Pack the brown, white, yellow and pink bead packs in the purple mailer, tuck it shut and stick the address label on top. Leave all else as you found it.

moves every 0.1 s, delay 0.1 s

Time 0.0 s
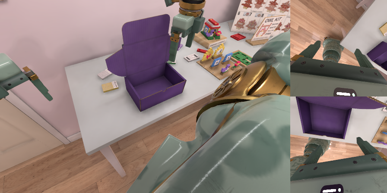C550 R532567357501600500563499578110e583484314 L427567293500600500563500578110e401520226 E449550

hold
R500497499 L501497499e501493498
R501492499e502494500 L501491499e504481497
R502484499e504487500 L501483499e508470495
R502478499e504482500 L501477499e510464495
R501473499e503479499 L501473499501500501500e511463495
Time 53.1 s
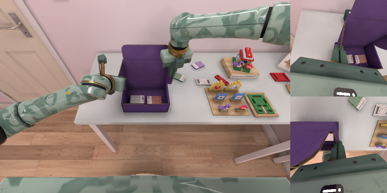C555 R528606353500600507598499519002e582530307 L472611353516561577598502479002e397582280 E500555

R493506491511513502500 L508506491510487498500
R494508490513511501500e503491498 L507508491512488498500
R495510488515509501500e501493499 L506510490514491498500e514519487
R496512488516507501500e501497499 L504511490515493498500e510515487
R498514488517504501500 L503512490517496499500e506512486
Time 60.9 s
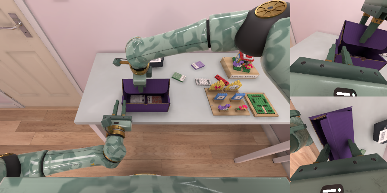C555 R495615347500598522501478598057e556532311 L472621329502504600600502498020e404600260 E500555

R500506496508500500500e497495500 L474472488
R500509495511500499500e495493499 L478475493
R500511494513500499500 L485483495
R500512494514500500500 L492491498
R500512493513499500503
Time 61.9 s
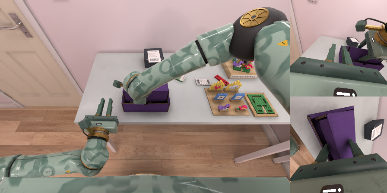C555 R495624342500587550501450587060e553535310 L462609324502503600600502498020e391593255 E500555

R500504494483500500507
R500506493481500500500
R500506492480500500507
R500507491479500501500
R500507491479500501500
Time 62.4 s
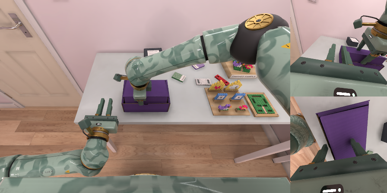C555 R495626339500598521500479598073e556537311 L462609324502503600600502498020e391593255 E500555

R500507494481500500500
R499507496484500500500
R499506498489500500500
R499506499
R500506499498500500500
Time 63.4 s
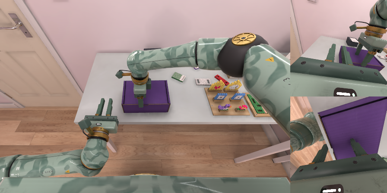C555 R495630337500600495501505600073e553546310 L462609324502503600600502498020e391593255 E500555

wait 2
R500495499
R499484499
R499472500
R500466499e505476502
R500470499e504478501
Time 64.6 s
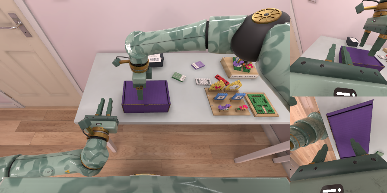C555 R495614337500600493500507600073e556535311 L462609324502504600600502498020e391593255 E500555

hold
B504506500
B510517501
B517528501
B521534502
B522535502
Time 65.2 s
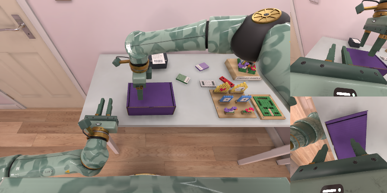C555 R495614337500600493500507600073e557535310 L462609324502503600600502498020e393593254 E500555

B519531501
B513522500
B506511500
hold
hold
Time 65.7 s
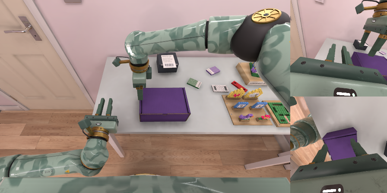C555 R495615337501600493500507600073e556535310 L462609324502504600600502498020e392593255 E500555

hold
hold
hold
hold
hold
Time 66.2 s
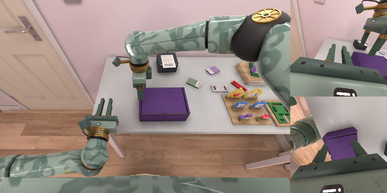C555 R495614337500600493500507600073e556535310 L462609324502504600600502498020e391593255 E500555

hold
R497501502501499501500
R493502505503497504500e503509500
R490503509505494506500e506517500
R487504514508493509500e510523499
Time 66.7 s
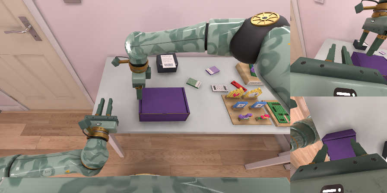C555 R493615338497600496497504600073e556537311 L462609324502503600600502498020e391593255 E500555

R485504520511493511500e511528498
R486503526514493512500e512532496
R491503533516494512500e514537493
R500502541519497511500e516540491
R511501546521500509500e518542488
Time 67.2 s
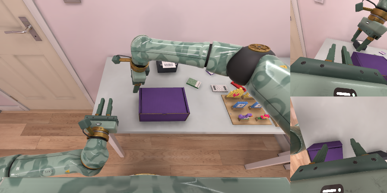C555 R487617352477596517487479597073e561552309 L462609324502503600600502498020e391593255 E500555

R524502549522502506500e519542484
R539504549522505502500e519541481
R551506546521507499500e519538479
R559508541519509496500e518534478
R564510534517510493500e517530479
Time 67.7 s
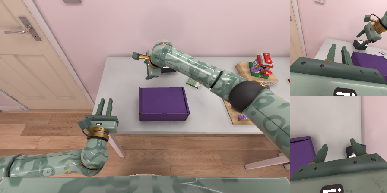C555 R505618378475582552495445583073e570573300 L462609324502503600600502498020e391593255 E500555

R563510525514509491500e515526480
R556509517511507491500e512521482
R544506511508506492500e508514486
R529504506505504495500e504509491
R514502502502503497500e502505496
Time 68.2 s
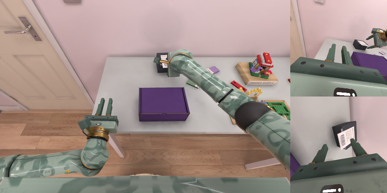C555 R533623388494571570497430571073e577585291 L462609324502503600600502498020e391593255 E500555

Re500502499
R500499500
hold
R500499500500500500488
R500502505
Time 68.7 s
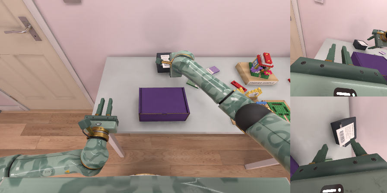C555 R536623388497571570497430571073e578586290 L462609324502503600600502498020e391593255 E500555

R501506513501500500478
R501510518
R500512520
R501511519
R501510515500500500496
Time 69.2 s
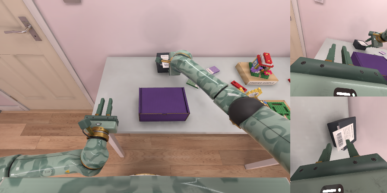C555 R536628396497571571497429571046e573583294 L462609324502504600600502498020e391593255 E500555

R500510512
R499509511
R500503507
R500494503500500500493
R500489500
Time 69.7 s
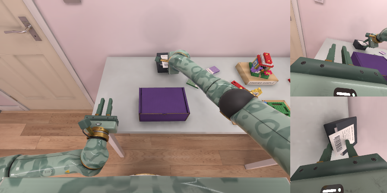C555 R536631402497571571497429571035e565578298 L462609324502504600600502498020e391593255 E500555

R500487499500500500488
R500489500
R500491501500500500490
R500493500
R500495499
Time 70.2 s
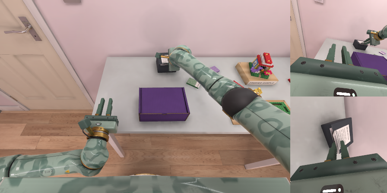C555 R536626402497571571497429571013e567577298 L462609324502503600600502498020e391593255 E500555

R500498498
hold
hold
R500499500500500500487
hold
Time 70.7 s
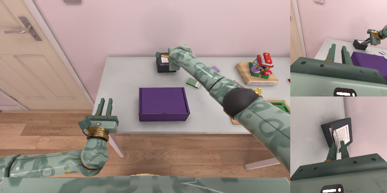C555 R536625402497571571497429571013e567578298 L462609324502503600600502498020e391593255 E500555

hold
hold
hold
hold
hold
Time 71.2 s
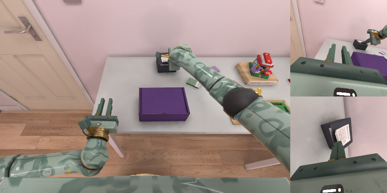C555 R536625402497571570497429571000e567578298 L462609324502503600600502498020e391593255 E500555

R500498499
R500489499
R500477499
R500463500
R500454499500499501500
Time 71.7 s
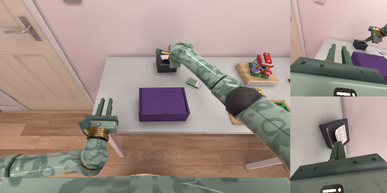C555 R536619402497571571497429571000e569577298 L462609324502503600600502498020e391593255 E500555

R498452493501494502500
R496456484503488503500 L501500500499501500500
R494470476504482504500 L505500502496503501500
R493485470504478506500 L510500505491507501496
R492495466505476506500 L514501508485511502500
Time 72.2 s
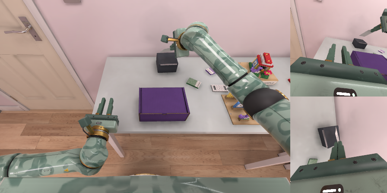C555 R534598394480567572486426566000e581576296 L463609325505508600600502494020e391593256 E500555

R492499465505475506500 L518502510481514503500
R492500465505475507500 L520502510480515503500e492478525
R493500464505475507500 L521502509479516503495e493475529
R493501463505475507500 L521502508478517503500
R493501463505475507500 L521502508478517503500
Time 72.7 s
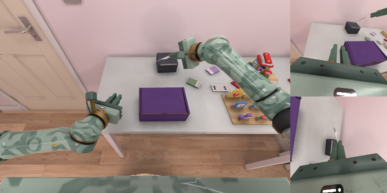C555 R530597375444557560469418548000e598579285 L473610330529541586595501468011e387583267 E500555

R494500463505475507500 L520501508478516503500
R494500463505475507500 L520501507478516503497
R494499463505475507500 L519501506478516503500
R494500462505475506500 L519501505478516503500
R495500461506475507500 L518500505478516503500
